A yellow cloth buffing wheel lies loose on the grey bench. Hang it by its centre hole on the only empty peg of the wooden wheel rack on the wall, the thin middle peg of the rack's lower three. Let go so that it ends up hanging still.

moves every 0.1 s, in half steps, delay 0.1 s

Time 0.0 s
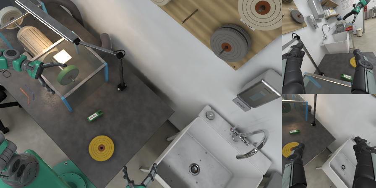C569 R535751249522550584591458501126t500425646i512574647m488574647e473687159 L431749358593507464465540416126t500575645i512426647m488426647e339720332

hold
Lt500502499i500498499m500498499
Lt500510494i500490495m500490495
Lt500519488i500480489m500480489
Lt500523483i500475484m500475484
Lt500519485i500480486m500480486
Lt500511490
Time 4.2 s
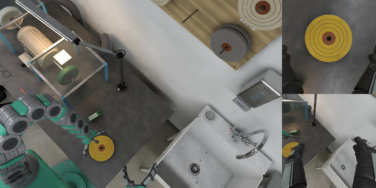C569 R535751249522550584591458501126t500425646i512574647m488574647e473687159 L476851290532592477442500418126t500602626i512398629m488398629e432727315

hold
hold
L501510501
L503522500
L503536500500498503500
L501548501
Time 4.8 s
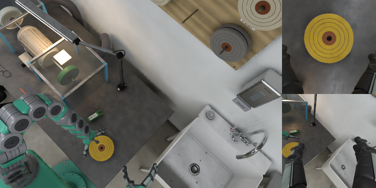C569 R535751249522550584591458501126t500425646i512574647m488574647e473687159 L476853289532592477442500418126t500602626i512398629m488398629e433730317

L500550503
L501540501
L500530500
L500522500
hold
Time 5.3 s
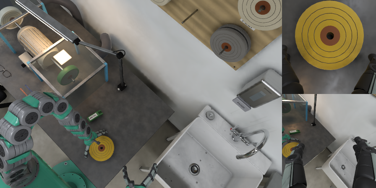C569 R535751249522550584591458501126t500425646i512574647m488574647e473687159 L476865290531592477443499418126t500602626i512398629m488398629e435743323

hold
L500500500
hold
Lt500497502i500503502m500503502
Lt500492507i500509505m500509505
Lt500488510i500513508m500513508
Lt500489510i500512508m500512508
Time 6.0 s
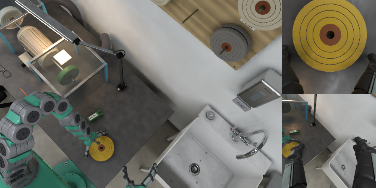C569 R535751249522550584591458501126t500425646i512574647m488574647e473687159 L476865290531592478443500418126t500600628i512401631m488401631e435744324

Lt500488509i500512508m500512508
L500500500t500488509i500512508m500511507
Lt500486508i500513508
Li500500499m500514508
Lt500500499m500515509
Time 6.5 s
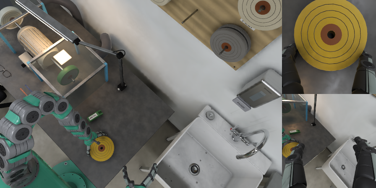C569 R535751249522550584591458501126t500425646i512574647m488574647e473687159 L477865290532592478443500418126t500585640i512416641m488411638e435743323

Lt500501499
Lm500517508
L500504497i500498499m500519507
L498504496
Lm500516506
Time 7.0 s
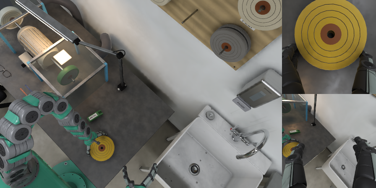C569 R535751249522550584591458501126t500425646i512574647m488574647e473687159 L477865290532592480443502418126t500585640i512415639m488415641e434743323

L498504496m500512505
Lm500511505
Lm500510505
hold
Lt500492504i500506503m500505502
Lt500482507i500513506m500513505
L498504496t500474509i500519508m500520507
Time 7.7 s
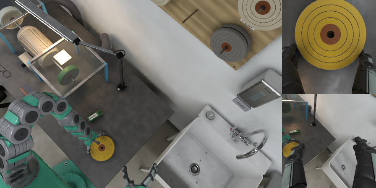C569 R535751249522550584591458501126t500425646i512574647m488574647e473687159 L477864290532592480443502418126t500582641i512415639m488417641e434743323

hold
Li500519508m500520507
Li500521508
hold
Li500522509m500518507
hold
L500500500500500500500t500480506i500522509m500519507
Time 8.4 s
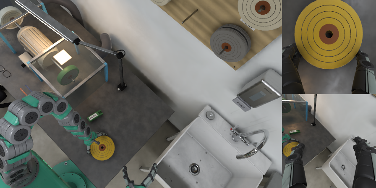C569 R535751249522550584591458501126t500425646i512574647m488574647e473687159 L477864290532592479443501418126t500576644i512416640m488421643e435742323

L500504497497500500500i500523508m500520506
L500508494t500477507i500527510m500516505
Lt500474507i500523509m500518506
L498508496
L498506496t500474506i500523509m500520506
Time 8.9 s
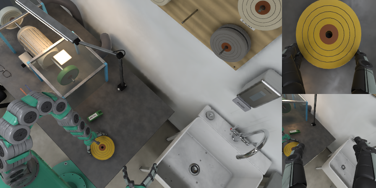C569 R535751249522550584591458501126t500425646i512574647m488574647e473687159 L477863290533592480443502418126t500574646i512417642m488427646e434742323

Li500525509m500521506
L498506496t500475506i500526510m500522506
L498502496
L498494496
L500484497
L501468501t500474505i500523507m500517504
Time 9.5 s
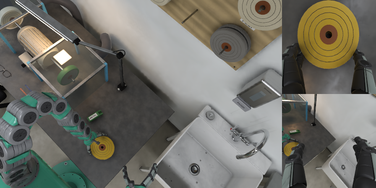C569 R535751249522550584591458501126t500425646i512574647m488574647e473687159 L476862290532592479443501418126t500572647i512421644m488431649e434739321

L504454507
L509438511
L512428514
L516418521500500497500
L521408528500498494500
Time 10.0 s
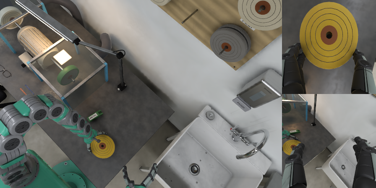C569 R535751249522550584591458501126t500425646i512574647m488574647e473687159 L478849292532592478443500418125t500570647i512423645m488433649e434726314

L524404530501496490500
L525402534502492486500
L528402537504490479500
L530404539505490474500t500476504i500518506m500516503
L531404540507488471500
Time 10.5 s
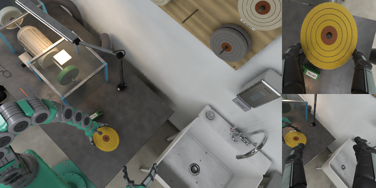C569 R535751249522550584591458501126t500425646i512574647m488574647e473687159 L485824300542589483448508415123t500569648i512424645m488433649e424707304

L531408540507486469500
L530410541509484467500
L531412543510484466500
L534414540507486466500
L534412543507486466500
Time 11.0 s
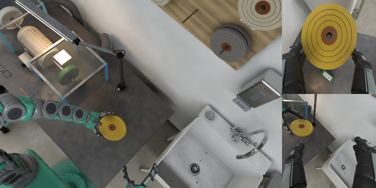C569 R535751249522550584591458501126t500425646i512574647m488574647e473687159 L493799311567574496464527411121t500568648i512425646m488434649e404701305

L534412543509486467500
L535416544510484466500i500515504m500516503
L537418545509484464500
L537418545509484467500
L538418547509486467500
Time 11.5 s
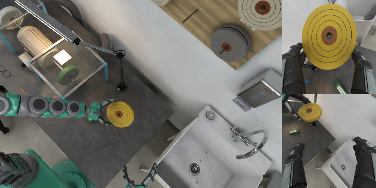C569 R535751249522550584591458501126t500425646i512574647m488574647e473687159 L504775324585551511487542410120t500567648i512426646m488434649e390707311

L540420545509486467500
L539420550510484466500t500475502i500516505m500518502e496568534
L541420550510484466500e511558527
L544422549509484464500e526540522
L544424547509484464500e537524516
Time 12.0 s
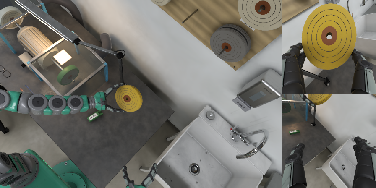C569 R535751249522550584591458501126t500425646i512574647m488574647e473687159 L514752337593523527513549414119t500566648i512426646m488435649e388720319

L544424547510486466500e547518514
L547424549510486466500e554516512
L548426551510484466500i500515505m500519503e564508510
L550426549510484466500e577494503
L550426552510484466500e585480497
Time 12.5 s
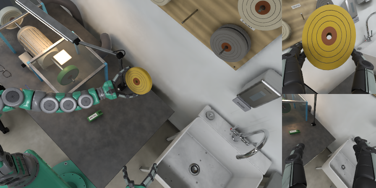C569 R535751249523550584591458501126t500425646i512574647m488574647e473687159 L527729353590490541541547422118t500565648i512427646m488435649e404722322

L553428552509484467500e597472490
L556426552509486470500e599482491
L558426552509488473500i500514504m500520503e597496492
L560430559508490477500e599500491
L560434559505492483500
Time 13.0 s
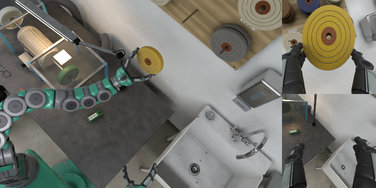C569 R535751249523550584591458501126t500425646i512574647m488574647e473687159 L541709368579464550561539431117t500565648i512427647m488435649e428718320

L563440559504494487500
L561444554503494491500
L558454552
L554464548i500513504
L550476544
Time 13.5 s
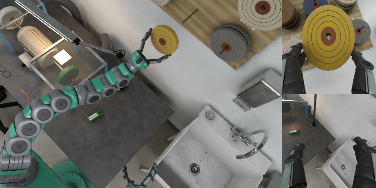C569 R535751249523550584591458501126t500425646i512574647m488574647e473687159 L554695383574456552567536435116t500564648i512427647m488436649e447717318

L544484535
L536490528
L532496522i500512503m500520503
L525500515
L515500511
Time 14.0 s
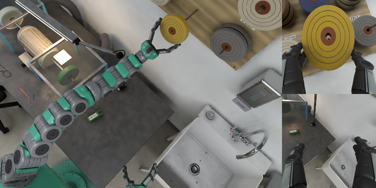C569 R535751249523550584591458501126t500425646i512574647m488574647e473687159 L564691393574457552567536435116t500564648i512427646m488436649e464721318

hold
L504500498
hold
hold
L507494507
L515490514t500477503i500511504
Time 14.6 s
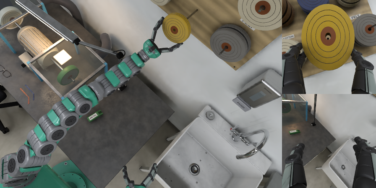C569 R535751249522550584591458501126t500425646i512574647m488574647e473687159 L566691394573456552567535435116t500564648i512426646m488436649e465722318

L519492518
L522494518
L519498521
L518498516i500510503m500521503
L515498516
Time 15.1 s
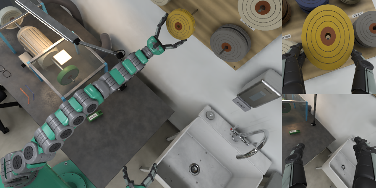C569 R535751249523550584591458501126t500425646i512574647m488574647e473687159 L571689399573457552567536435116t500564648i512426646m488435649e473727322

L518502516
L515500519
L515498516
L518500516
L516502515
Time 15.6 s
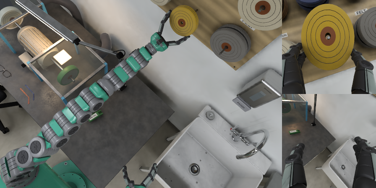C569 R535751249522550584591458501126t500425646i512574647m488574647e473687159 L575689403573457552567535435116t500564648i512426646m488435649e477732326

L512504511
L507508507m500522504
L502502504
hold
L501502499
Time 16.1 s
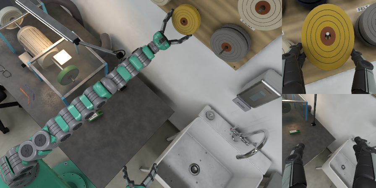C569 R535751249522550584591458501126t500425646i512574647m488574647e473687159 L577690406573456552567535435116t500564648i512426646m488435649e480740331

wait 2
Lt500483502i500508503m500517503
Lt500494501i500503501m500506501
Lt500501500i500499500m500499500
Lt500501500i500499500m500499500
Lt500501501i500498500m500498501
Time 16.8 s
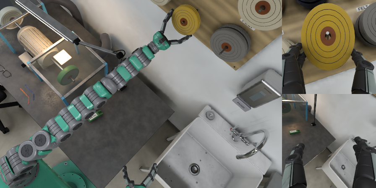C569 R535751249522550584591458501126t500425646i512574647m488574647e473687159 L578690406573456552567535435120t500566647i512424645m488434649e480740331

Lt500501501i500498499m500498500
Lt500506499i500496497m500494497
Lt500514494i500491494m500487493
Lt500523487i500487491m500481489
Lt500523485i500483489m500477487
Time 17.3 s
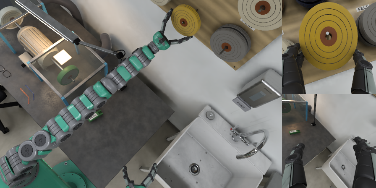C569 R535751249522550584591458501126t500425646i512574647m488574647e473687159 L578690406573456552567535435126t500573646i512420643m488428647e480740330

Lt500521484i500482488m500476485
Lt500515488m500483489
Lt500508492
hold
L499500499
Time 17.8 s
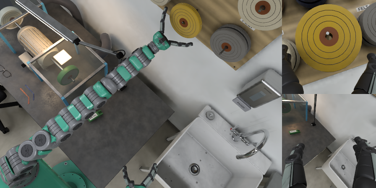C569 R535751249522550584591458501126t500425646i512574647m488574647e473687159 L578690406573456552567535435126t500602627i512399629m488399630e480740331

L493496493
L482496484e485462467
L472492474496500504500e469438454
L471500470489500509500
L466490466486500512500
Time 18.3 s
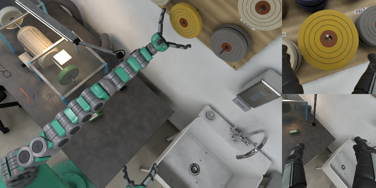C569 R535751249522550584591458501126t500425646i512574647m488574647e473687159 L575690403574458552567536434126t500601626i512398629m488398629e477732324

L466490463485500516500
L469490466485500516500
L475490474489500512500
L484492482495500506500
L491496495497500503500
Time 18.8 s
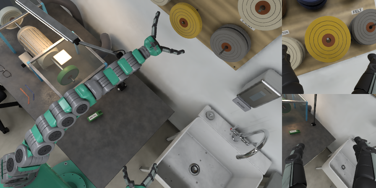C569 R535751249522550584591458501126t500425646i512574647m488574647e473687159 L566688394578472556563535430126t500601626i512398629m488398629e463713315

hold
hold
hold
L500500500
hold
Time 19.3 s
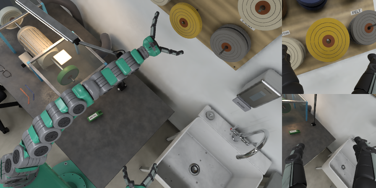C569 R535751249522550584591458501126t500425646i512574647m488574647e473687159 L565687393578474556562535430126t500601626i512398629m488398629e461712315

hold
hold
hold
hold
hold
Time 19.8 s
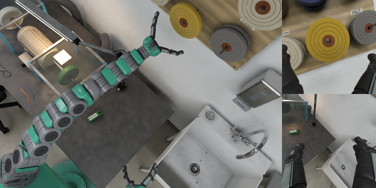C569 R535751249522550584591458501126t500425646i512574647m488574647e473687159 L565687393578474556562535430126t500601626i512398629m488398629e461712315

done
